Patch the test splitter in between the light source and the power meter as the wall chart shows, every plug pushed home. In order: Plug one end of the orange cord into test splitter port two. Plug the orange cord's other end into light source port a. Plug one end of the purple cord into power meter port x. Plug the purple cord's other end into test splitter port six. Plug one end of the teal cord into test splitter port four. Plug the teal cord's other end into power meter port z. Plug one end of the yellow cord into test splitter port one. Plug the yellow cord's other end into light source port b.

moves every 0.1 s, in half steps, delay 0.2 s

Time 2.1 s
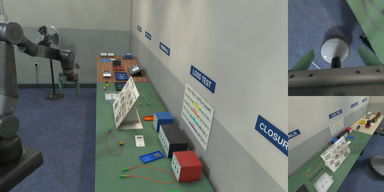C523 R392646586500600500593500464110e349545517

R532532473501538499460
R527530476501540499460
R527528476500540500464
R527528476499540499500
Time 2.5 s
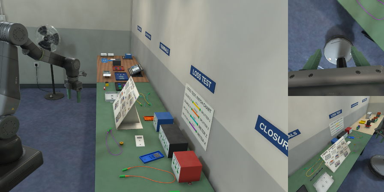C523 R400655580500600500582500443066e353546519

R527528476499538499500
R525528477500538500500
R527528476500540500500
R527528476500540500500
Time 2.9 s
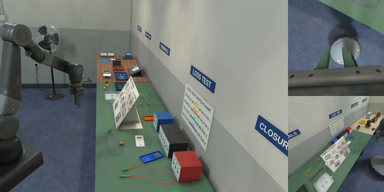C523 R406661575500600500561500421030e356547521

R527528476500538500500
R527530476500538500500
R525528477501538499500
R527528476500540500500
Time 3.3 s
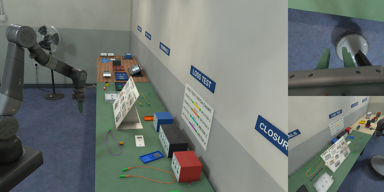C523 R412668570499600500536500407030e361549523

R527528476500540500500
R527528476499538499500
R525528477499538499500
R525528477500540500500
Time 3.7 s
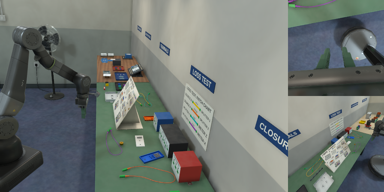C523 R419675565499600500506500400030e366551525

R527530476501540499500
R527530476501538499500
R525528477500538500500
R525528477500538500500
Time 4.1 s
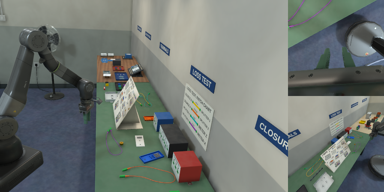C523 R425681560500600500477500403030e373553527

R527528476499540499500
R527528476499540499500
R525528477500538500500
R524528476500538500500
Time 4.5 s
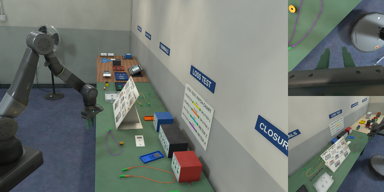C523 R431688555500600500449500414030e379557528

R525528477501540499500
R527528476501540499500
R527528476500538500500
R527528476499538499500
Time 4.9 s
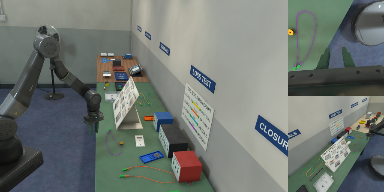C523 R437694550500600500426500432030e386561529

R525526477499538499500
R525526477500540500500
R525528477500540500500
R527528476501538499500
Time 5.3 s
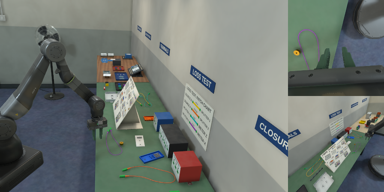C523 R443701545500600500410500457030e394565529

R525528477501538499500
R524526476500536500500
R524524479499530499500
R524522479499520499500
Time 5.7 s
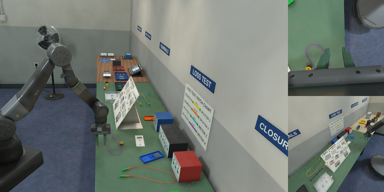C523 R449707540500600501401500485030e401570529

R520520480500512500500
R513510487
hold
hold
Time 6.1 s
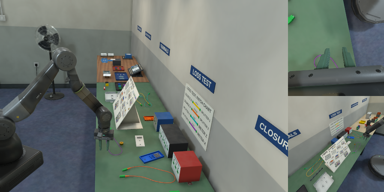C523 R454713535500600500400499502030e407575527

R496498499
hold
hold
hold
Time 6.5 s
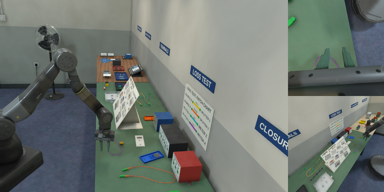C523 R455713535500600500400500502030e407575527

R496496499
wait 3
B502501498
B506504492
B513508483
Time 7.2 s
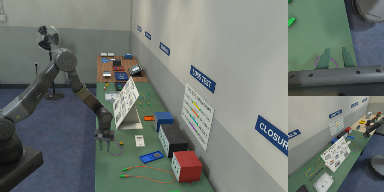C523 R455713535500600500400500502030e407575527

B521512473
B529516464
B535519456
R499500501 B541522448
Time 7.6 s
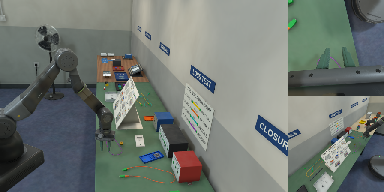C523 R456713534500600500400500507030e409575529

B547525441
B551527436
B555528431
B559530427
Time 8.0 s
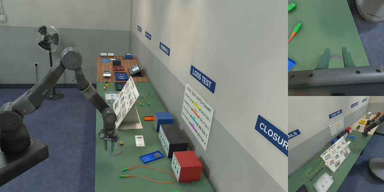C523 R462713535500600500402500522030e414575537

B561531423
B562531422
B563532421
B563532422
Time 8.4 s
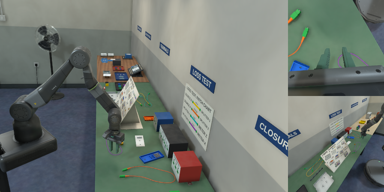C523 R470713534500600500410500543030e424575546

B562531423
B559530426
B556529430
B552527435
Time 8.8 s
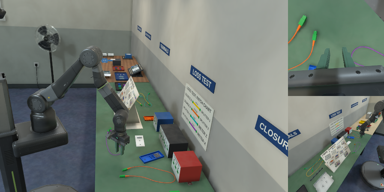C523 R478713530500600500422500563030e436575553

B547525440
B542522447
B536519454
B529516463
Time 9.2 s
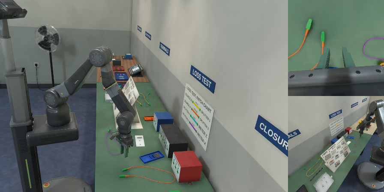C523 R485713526500600500436500577030e448575556

B522513471
B515509480
B508505489
hold
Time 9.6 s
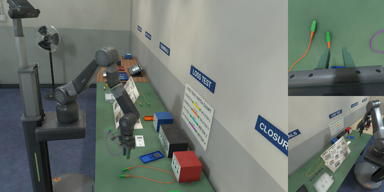C523 R488713522500600500446500584030e455575557

hold
hold
hold
R500508497500500500492
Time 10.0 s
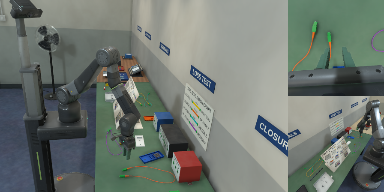C523 R488713522500600500447500585030e456575557

R499518493
R500528489500502500500
R501536484
R501540484499502499500
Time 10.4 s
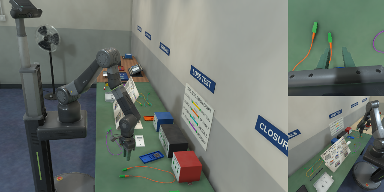C523 R488715521500600501447499585030e457576556

R500540486499504499500
R498536490
R500532494
R500524497
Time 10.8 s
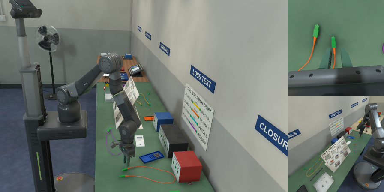C523 R489724517500600500449500586022e461583552

R499516499
R497508500
R499504501
R499502501
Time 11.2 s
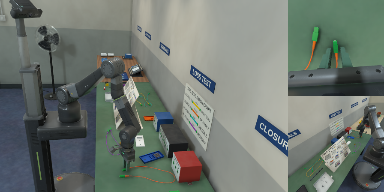C523 R489729516500600500450500586022e464588550

hold
hold
R497498503500500500478
hold
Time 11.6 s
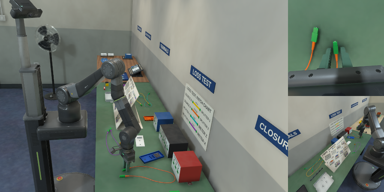C523 R489730516500600500450500586022e464589549

hold
hold
hold
hold
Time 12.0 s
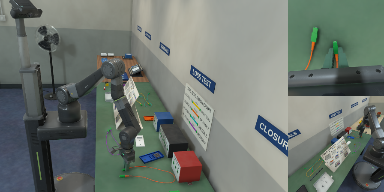C523 R489730516500600500450500586010e464589550

R499472501
R500442500500496500500
R500414500500484500500
R503398500500470500500
R507390499500464500500
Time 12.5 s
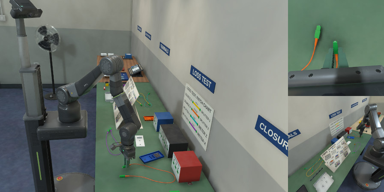C523 R489722516500600500447500585010e462584551

R510390496500462500500
R511392497500460500500
R511392497500462500500
R513390496500462500500
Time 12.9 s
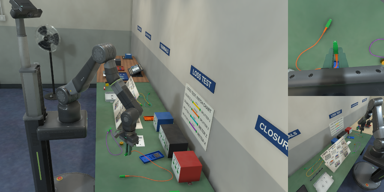C523 R491699515500600500426500568010e451570557

R513392496500462500500
R516392496500462500500
R516392496500460500500
R514392497500460500500
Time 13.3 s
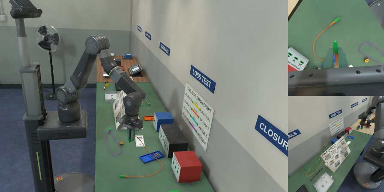C523 R494676514501600500410500544010e441561563

R514392497500462500500
R516394504500462500500
R519396515500462500500
R524402532499462499500
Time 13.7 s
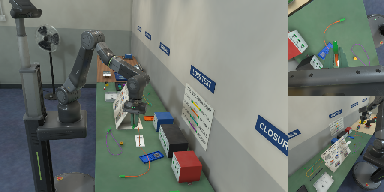C523 R498652513501600500401501515010e434555568

R527412549499462499500
R532428568500462500500
R533444580500462500500
R535460590500462500500
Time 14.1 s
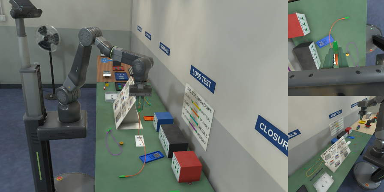C523 R504632521501600499401501486010e430552573

R534472594501460499500
R534486597501460499500
R532498599500462500500
R528516597500462500500
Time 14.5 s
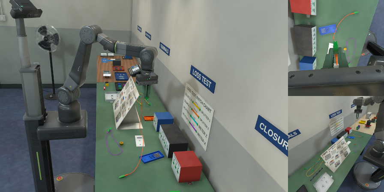C523 R512624540501600500409501458010e429550581

R526536593501462499500
R523560582501462499500
R518578571500462500500
R510592555499462499500
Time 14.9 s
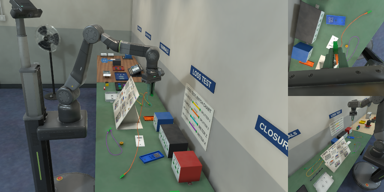C523 R519630561501600500425501434010e431550588

R505600541500462497500
R502606533501462499500
R503606528500462500500
R503606528499462499500
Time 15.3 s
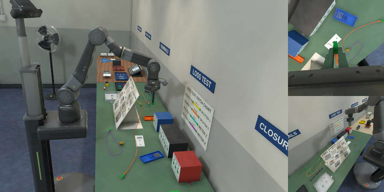C523 R521651572502600500447501415010e437553592

R500606528499462499500
R500606528499460499500
R500606528500460497500
R503608528500462497500
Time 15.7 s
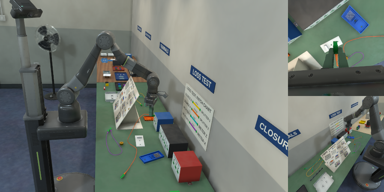C523 R522674578502600500474500403010e447559594

R506606528500462500500
R513606530500462500500
R520602528499466499500
R529588525499478499500
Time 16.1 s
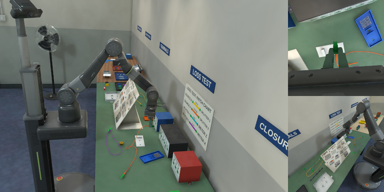C523 R524698584502600500504500400010e460569597

R538570521499490499500
R538546515
R531526508501500499500
R517508503
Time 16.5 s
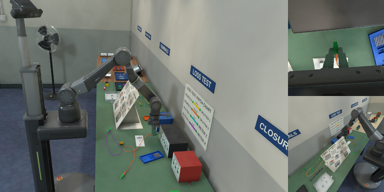C523 R531717589502600500518499402010e472584601

R504500501
R499498501
hold
R500498500
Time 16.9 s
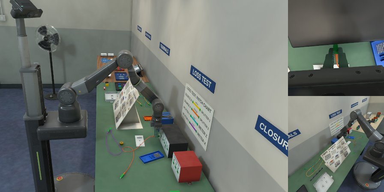C523 R535719590503600500518500402010e476588601

R507498501499500501500
R516498504500500503500
R516498504
R511498503
R509498503
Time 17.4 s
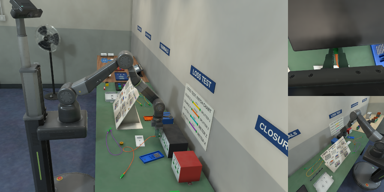C523 R536719590501600500518500402010e476589602

R511500503
R518500504
R523500505
R530500507500500494500
